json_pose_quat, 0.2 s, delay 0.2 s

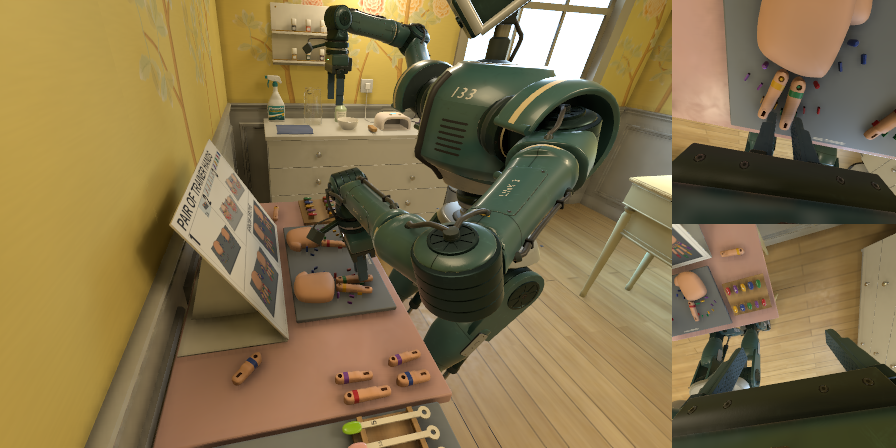R 261 -404 333, 0 0 -100, 0 -100 0, 110. L 300 95 50, -20 0 -98, 0 -100 0, 22. Base. Camera 495 621 488, -21 -84 -50, -97 22 4
{"right": {"position": [0.261, -0.404, 0.333], "rotation": [0.001, -1.000, -0.001, 0.000], "gripper": 0.110}, "left": {"position": [0.300, 0.095, 0.050], "rotation": [0.000, 0.995, 0.000, -0.103], "gripper": 0.022}, "base": [0.000, 0.000, 0.000]}

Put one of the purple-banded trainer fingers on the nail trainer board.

{"right": {"position": [0.260, -0.404, 0.333], "rotation": [0.000, -1.000, -0.001, 0.000]}, "left": {"position": [0.281, 0.195, 0.068], "rotation": [0.003, 0.998, 0.041, -0.050], "gripper": 0.025}}
